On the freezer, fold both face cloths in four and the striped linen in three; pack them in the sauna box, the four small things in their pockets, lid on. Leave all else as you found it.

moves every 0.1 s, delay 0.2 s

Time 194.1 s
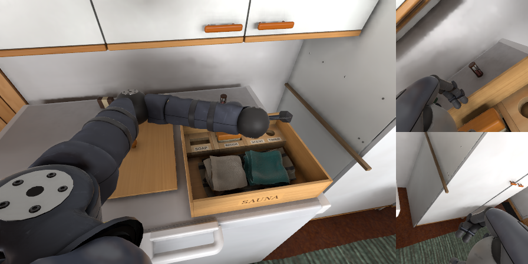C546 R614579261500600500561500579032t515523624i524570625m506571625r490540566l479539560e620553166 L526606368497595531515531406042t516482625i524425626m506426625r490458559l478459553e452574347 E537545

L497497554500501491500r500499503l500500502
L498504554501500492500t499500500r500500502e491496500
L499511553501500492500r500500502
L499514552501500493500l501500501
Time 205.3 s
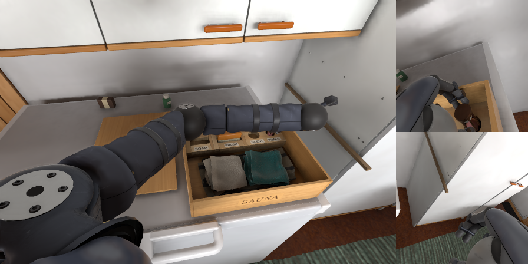C546 R614579261500600500561500579032t515523624i524570625m506571625r490540566l479539560e620553166 L567616373516595526545516412036t514478625i525428626m506428625r490458558l478460552e489581337 E537545

L499495500m501499501r500502504l501501504
L499486499
L497475499r500500502e501484505
L493467501500500501500r500500502e498480507
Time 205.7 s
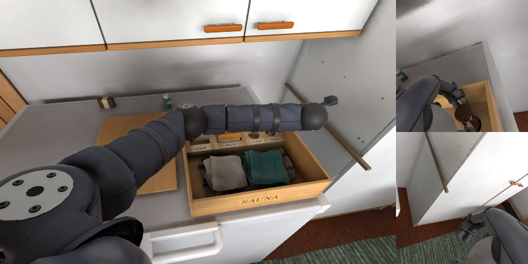C546 R614579261500600500561500579032t515523624i524570625m506571625r490540566l479539560e620553166 L567616373516595526545516412036t515479625i524428626m506428625r490460563l478461557e490580337 E537545

L482471508500500502500e488483510
L466484517499500503500e472490514
L455495524499500503500
L452499526500500503500
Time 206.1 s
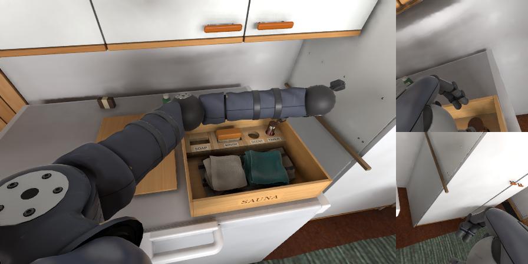C546 R613579261500600500561500579032t515523624i524570625m506571625r490540566l479539560e620553166 L565604374516595526545516412037t515479625i524428626m507427626r490460566l479461559e487574340 E537545

L452500526500500504500
L453500524500500504500e461494509
L455501523500500504500
L456502523500500504500
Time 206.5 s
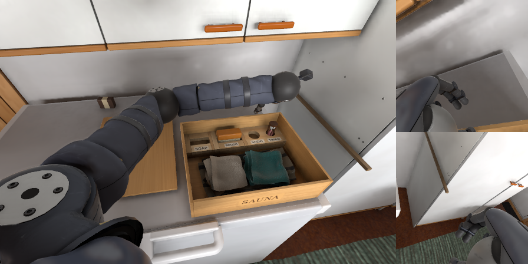C546 R614578261500600500561500579032t515523624i524570625m506571625r490540566l479539560e620553166 L544601385510596525544518412037t515479625i524428626m507427626r490460566l479461559e471573345 E537545

L455503523499500504500
L454504524499500503500
L453505525500500503500e463494498
L453506524500500504500e465492497
